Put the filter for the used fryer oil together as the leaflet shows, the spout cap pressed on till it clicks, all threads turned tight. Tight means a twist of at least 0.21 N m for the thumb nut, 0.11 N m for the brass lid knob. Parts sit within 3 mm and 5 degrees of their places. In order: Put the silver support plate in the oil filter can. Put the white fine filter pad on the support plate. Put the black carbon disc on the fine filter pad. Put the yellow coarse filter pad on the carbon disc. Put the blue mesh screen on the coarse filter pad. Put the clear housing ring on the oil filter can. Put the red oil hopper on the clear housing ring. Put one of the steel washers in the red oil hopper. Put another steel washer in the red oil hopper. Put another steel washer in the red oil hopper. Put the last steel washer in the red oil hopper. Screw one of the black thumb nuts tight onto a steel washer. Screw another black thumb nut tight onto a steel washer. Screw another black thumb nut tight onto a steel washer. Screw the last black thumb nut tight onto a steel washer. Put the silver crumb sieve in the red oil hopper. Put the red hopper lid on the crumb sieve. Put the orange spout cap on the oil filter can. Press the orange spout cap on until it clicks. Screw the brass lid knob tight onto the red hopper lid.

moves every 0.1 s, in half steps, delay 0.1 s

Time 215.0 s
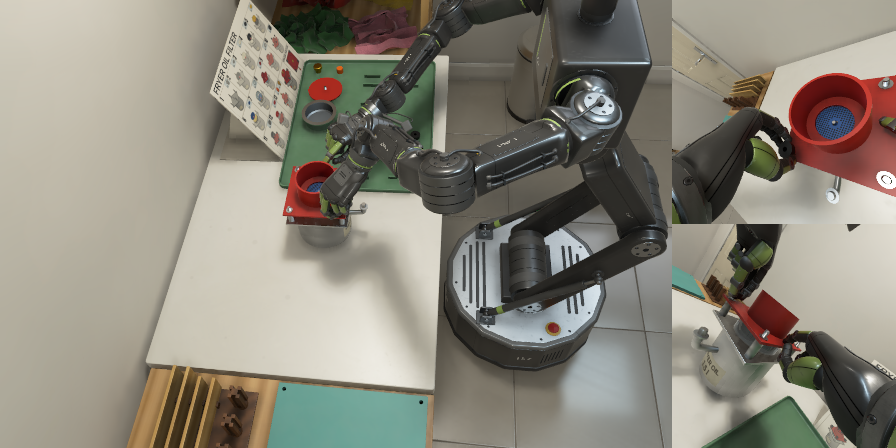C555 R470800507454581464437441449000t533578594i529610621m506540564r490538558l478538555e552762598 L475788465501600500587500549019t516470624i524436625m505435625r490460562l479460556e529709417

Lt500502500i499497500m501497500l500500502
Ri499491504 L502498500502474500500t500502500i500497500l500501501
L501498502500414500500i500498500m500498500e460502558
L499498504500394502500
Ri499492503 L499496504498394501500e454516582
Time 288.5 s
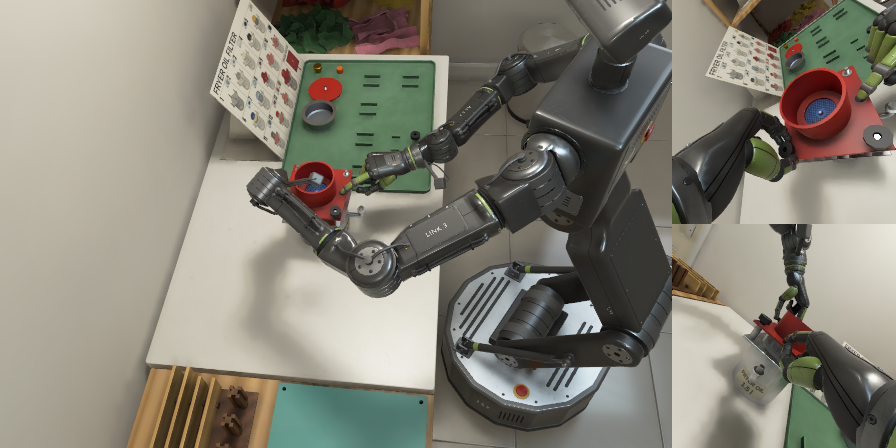C555 R487800484443581489420442485000t533578594i529610621m506540564r490538558l478538555e588771549 L441787469500600499524499403024t519471624i523434625m506431625r490460562l479460556e497739393

L504498501500418500500t499499499
L503498503500418500500e507518496
L503498503500414500500t500498499e507546514
L501498502500406500500t497504501i500498500m500504500r500500504l500501504
L500496500500400502500t498502501i500499500m500501500
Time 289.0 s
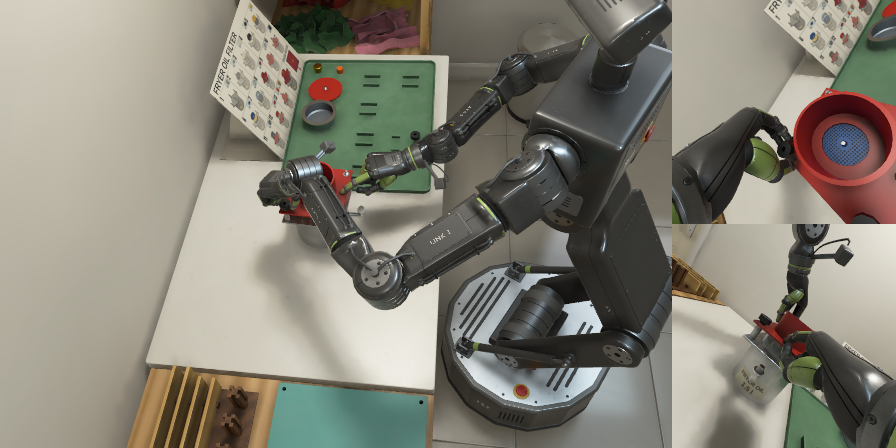C555 R487800484443581489420442485000t533578594i529610621m506540564r490538558l478538555e588771549 L442788469501600500586500448023t517470623i524433625m506431625r490460562l479460556e500742388

L500494500500420502500t499490498i499505499m500506498r500500501l500500501
L502496500498500500500t502478493i499512497m500510496r500500497l500500498
Ri500491502 L502498499498570500500t502475491i498513496m499512495l501500497
L503498497500592500500t502478492i499511497r500500497l501499498
L501498496502592500500t501477491m500512495r500500497l501499498e505474470
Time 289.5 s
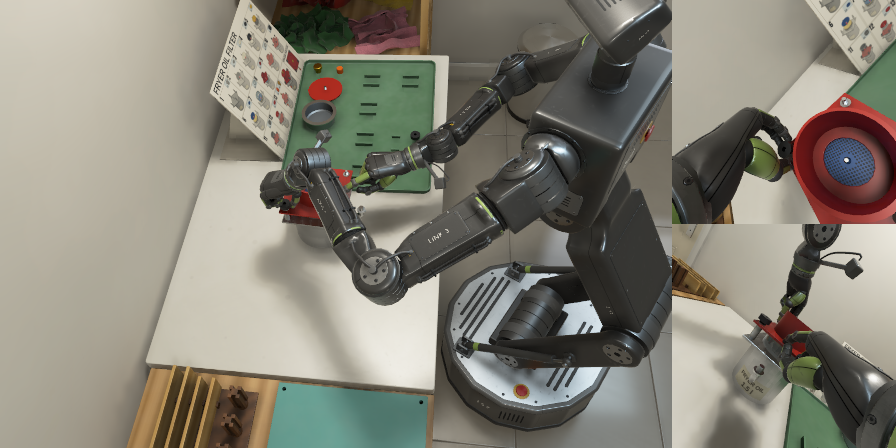C555 R487800484443581489420442485000t533578594i529610621m506540564r490538558l478538555e588771549 L442788469500600500590500456019t517468623i524436624m506434624r490460562l479461556e499745392

L500498498502588500500l500500498
Ri499491503 L500496498502584500500t500476491i498513496m500513495r500500497l500500498
Ri499490503 L500496500502584500500t500484495i498508498m500509497r500500499
L500496500500586500500t500496499i500502500m500502500r500500501l500500501
L500496500502582500500t500501500i500498500m500498500
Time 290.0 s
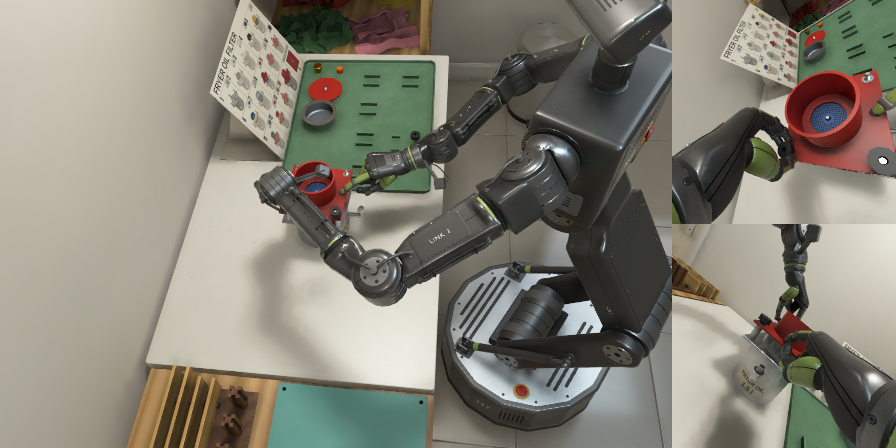C555 R487800484443581489420442485000t533578594i529610621m506540564r490538558l478538555e588771549 L442788469500600500530500405019t517469623i524436625m506434624r491460559l479460554e499742390

L500498502502528500500t500501500i500498500m500498500
L501498502500460500500
Ri500490504 L504498499498422500500t499499499m500501500
L506498501500418500500
Ri500491503 L503498503500418500500e512512482
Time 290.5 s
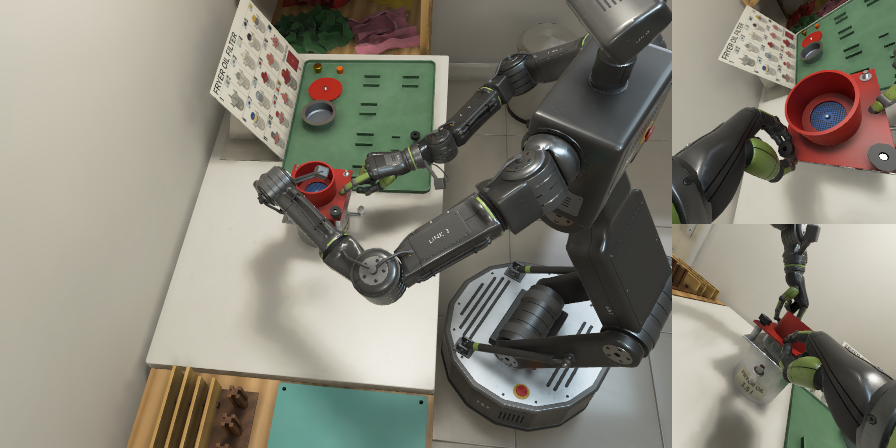C555 R487800484443581489420442485000t533578594i529609622m506540564r490538558l478538555e588771549 L442788468500600499542499409024t517471623i524433625m506432625r491460561l479460555e499742390

L503498503500414500500e513542505
L503498503500408502500t499501500i500499500m500499500r500500502l500500502e509550525
L502496500500400502500t499493499i499504499m500504499r499500504l500501503
R504506501 L500496500500396502500t500483496i498510498m500510497r499499501l500500501
L500496500500448502500t501475491i498514496m499514495r500499498l501499498
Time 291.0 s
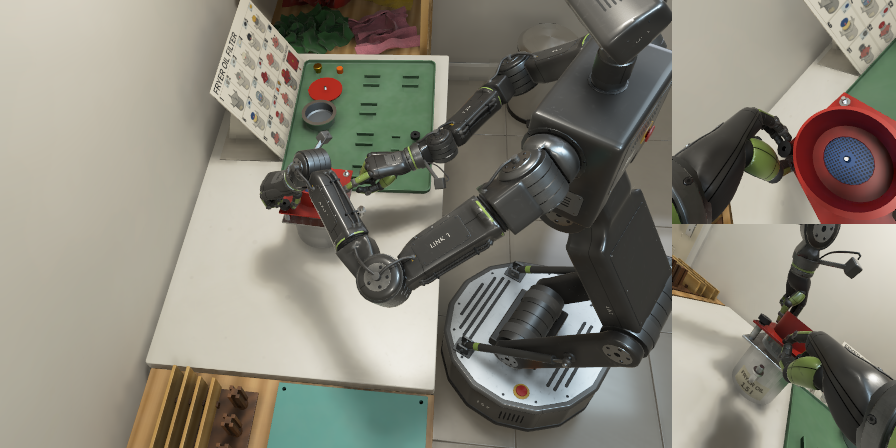C555 R487800484443581489420441485000t533578594i529609622m506540564r490538558l478538555e588771549 L442788469500600501596500472022t516470623i524434625m506432625r490460563l478461557e501750393

L502496500498534500500
Ri499492503 L501498496498584500500t503475490i498513496m500514495r500500497l501499498
L501498496502594500500r500500497l500500498
L500496498502592500500t501477491m500512495l500500498e498470475
L502496500502590500500t500478492i499512496m500511496r500499497l500500498
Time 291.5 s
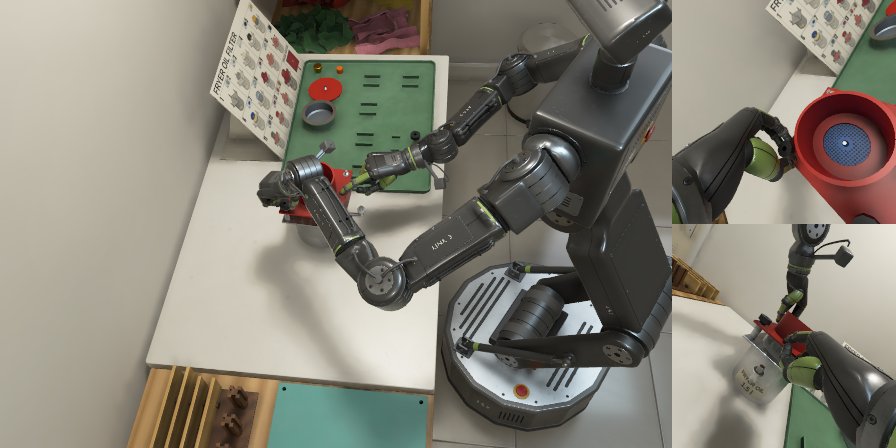C555 R487800484443581489420441485000t533578594i529610622m506540564r490538558l478538555e588771549 L442788469500600500576500435019t518468623i523435625m506434625r490459559l479459554e501748390

L502496500502588499500t499482494i499510497m500509497
Ri499492502 L500496500500590498500t500492498i499504499m500504499r499500500
L500496502502590500500t500501500i499499500m500499500r500501502l500500501
L501496502502572500500t500502500i499497500m500497500
L503496503502536500500i500497500
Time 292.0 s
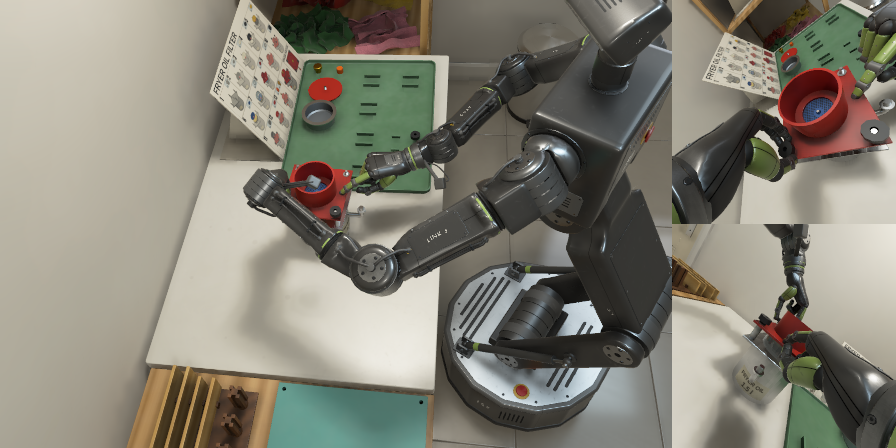C555 R487800484443581489420441485000t533578594i529610621m506540564r490538558l478538555e588771549 L441788469501600500505500400022t518471624i523434625m505434625r490459558l478459553e498746396

hold
Li500499500m500501500
Lt499499499
Ri500492503 Li500501500
hold
L500498500
hold
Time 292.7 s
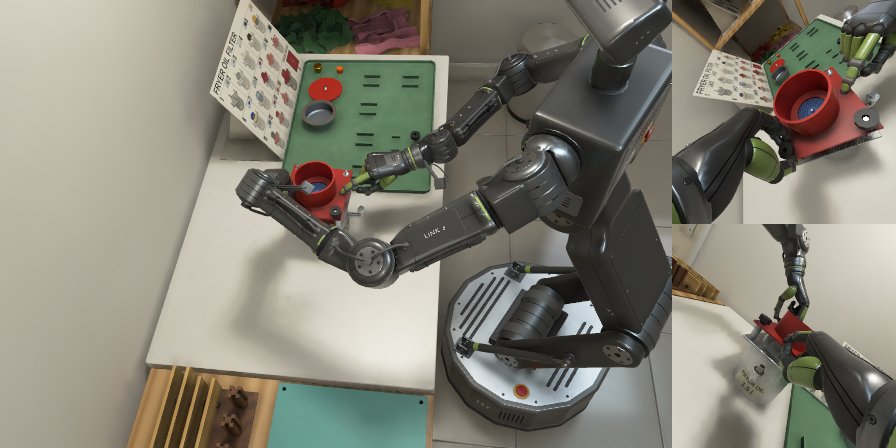C555 R487800484443581489420442485000t533578594i529610621m506540564r490538558l478538555e588771549 L441787469500600501496501400025t518472623i523433625m506433625r490460559l478459553e496746400

Lt499498500
hold
hold
L502498500498462501500
L504498501498422501500
L506498499500412502500t499498499
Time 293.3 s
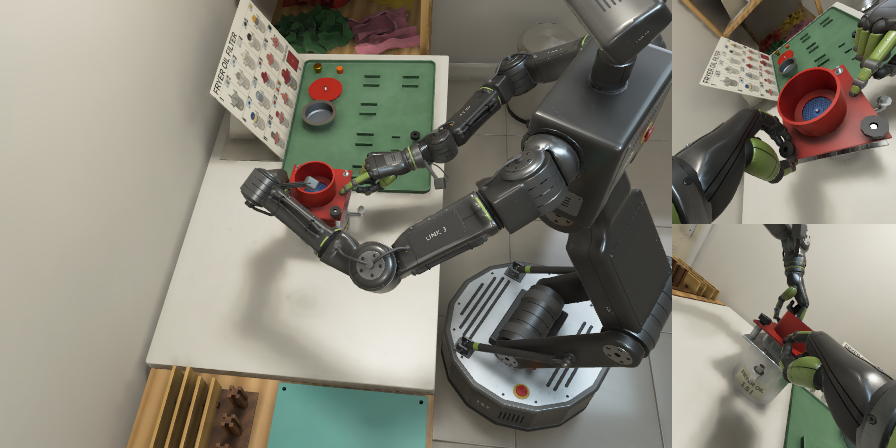C555 R487800484443581489420442485000t533578594i529610621m506540564r490538558l478538555e588771549 L441788469500600500507500400024t518472623i523433625m506433625r490460559l478459553e497746398

Ri499492502 L506498501502414500500e519512470
L503498505500412500500e519540498
L501498502500408500500t501500500e513552524
L501498502500400500500t498505501i500504500m501499500r500500507l501502506
L501496502500394500500
